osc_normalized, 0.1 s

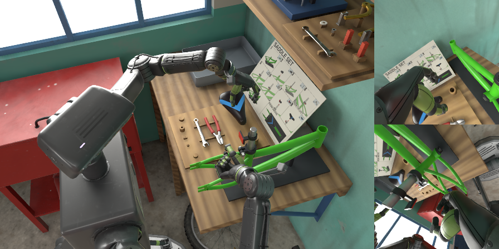R 399 106 1063, -15 98 10, -5 9 -99, 8, tips 17 31 106, 18 63 108, 7 43 74, -10 40 66, -22 39 59. L 550 298 1055, -1 -13 -99, -100 2 0, 68, tips 15 -5 124, 23 -89 126, 6 -89 125, -10 -40 66, -22 -39 60. Base. Camera 153 -462 1898, 14 64 -75, 96 -28 -5

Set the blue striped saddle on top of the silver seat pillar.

[0.000, 0.000, 0.000, 0.000, 0.000, 0.000, 0.84, 0.000, 0.000, 0.000, 0.000, 0.000, 0.000, 0.000, 0.000, 0.000, 0.000, 0.000, 0.000, 0.000, 0.000, 0.000, 0.033, 0.114, -0.091, -0.026, -0.002, -0.016, -0.43, 0.000, 0.000, 0.000, 0.000, 0.000, 0.000, 0.000, 0.000, 0.000, 0.000, 0.000, 0.000, 0.000, 0.000, 0.000, 0.000, 0.000, 0.000]
